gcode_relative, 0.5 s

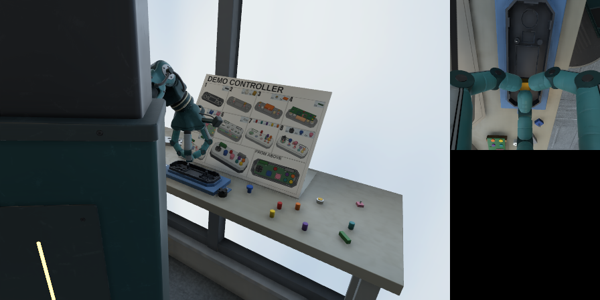R 286 -160 56, -6 -7 -100, -40 92 -5, 11, tips 0 -13 136, 12 7 136, -12 7 136. Base. Camera -400 -141 376, 91 -15 -38, -14 -99 6

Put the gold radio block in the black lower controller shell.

G91 G1 X-30.9 Y-29.8 Z-16.6 A0.0 B-0.4 C-2.6 S0.0
